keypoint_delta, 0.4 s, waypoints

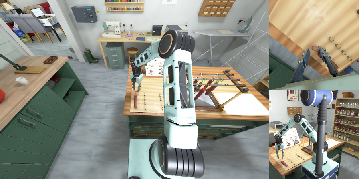R 16 652 557, 1 100 0, 83 0 -55, 39. Base. Camera 717, 0 76 65, 100 0 0

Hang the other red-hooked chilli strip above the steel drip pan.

R502535503 B500500500
